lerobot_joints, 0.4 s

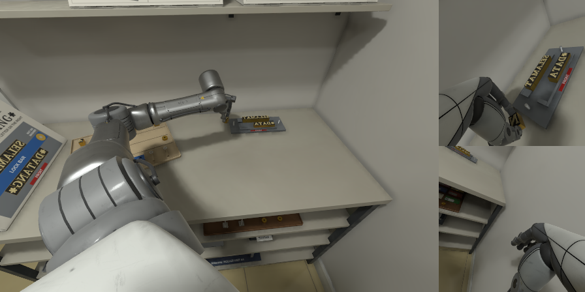R joints 8 37 9 143 52 -105 12, 468 -332 912, 0 0 -100, 91 42 0, 104, tips 9 -10 133, 25 112 135, 6 113 135, -11 113 131. L joints 12 72 -13 104 45 -68 52, 593 600 878, -1 -1 -100, -90 -44 1, 9, tips 16 -34 134, 17 -70 135, 7 -48 68, -11 -47 60. Torso joints 670. Base. Head 50 43. Camera 107 65 1374, 47 56 -68, 77 -64 0
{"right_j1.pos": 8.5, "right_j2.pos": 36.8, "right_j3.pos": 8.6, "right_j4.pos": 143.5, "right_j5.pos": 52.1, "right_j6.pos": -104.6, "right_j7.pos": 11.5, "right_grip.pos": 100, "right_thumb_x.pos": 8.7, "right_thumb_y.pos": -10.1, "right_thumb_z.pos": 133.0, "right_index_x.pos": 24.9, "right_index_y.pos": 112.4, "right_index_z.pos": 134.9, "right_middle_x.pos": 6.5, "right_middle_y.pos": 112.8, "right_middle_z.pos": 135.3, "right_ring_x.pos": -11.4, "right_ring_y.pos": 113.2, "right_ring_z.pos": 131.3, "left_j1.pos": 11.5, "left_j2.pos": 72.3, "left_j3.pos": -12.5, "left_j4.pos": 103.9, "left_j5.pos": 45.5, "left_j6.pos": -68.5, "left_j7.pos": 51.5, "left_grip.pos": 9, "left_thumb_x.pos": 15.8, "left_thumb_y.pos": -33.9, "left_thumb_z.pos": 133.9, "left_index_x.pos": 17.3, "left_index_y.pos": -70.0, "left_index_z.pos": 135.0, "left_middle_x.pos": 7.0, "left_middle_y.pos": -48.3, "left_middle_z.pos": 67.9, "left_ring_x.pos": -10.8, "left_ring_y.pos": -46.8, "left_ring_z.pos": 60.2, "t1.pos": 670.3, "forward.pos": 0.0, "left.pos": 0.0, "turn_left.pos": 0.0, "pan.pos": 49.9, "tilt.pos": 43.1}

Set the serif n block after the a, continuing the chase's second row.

{"right_j1.pos": 8.4, "right_j2.pos": 36.7, "right_j3.pos": 8.8, "right_j4.pos": 143.7, "right_j5.pos": 52.2, "right_j6.pos": -104.6, "right_j7.pos": 11.5, "right_grip.pos": 100, "right_thumb_x.pos": 8.8, "right_thumb_y.pos": -9.9, "right_thumb_z.pos": 133.1, "right_index_x.pos": 24.9, "right_index_y.pos": 112.2, "right_index_z.pos": 134.9, "right_middle_x.pos": 6.5, "right_middle_y.pos": 112.7, "right_middle_z.pos": 135.4, "right_ring_x.pos": -11.4, "right_ring_y.pos": 113.0, "right_ring_z.pos": 131.4, "left_j1.pos": 32.6, "left_j2.pos": 57.5, "left_j3.pos": -25.5, "left_j4.pos": 93.6, "left_j5.pos": 29.4, "left_j6.pos": -89.1, "left_j7.pos": 73.0, "left_grip.pos": 0, "left_thumb_x.pos": 17.0, "left_thumb_y.pos": -49.2, "left_thumb_z.pos": 129.1, "left_index_x.pos": 18.6, "left_index_y.pos": -54.5, "left_index_z.pos": 130.3, "left_middle_x.pos": 6.9, "left_middle_y.pos": -47.8, "left_middle_z.pos": 68.3, "left_ring_x.pos": -10.8, "left_ring_y.pos": -46.2, "left_ring_z.pos": 60.3, "t1.pos": 670.4, "forward.pos": 0.1, "left.pos": -0.1, "turn_left.pos": 0.0, "pan.pos": 49.9, "tilt.pos": 43.1}
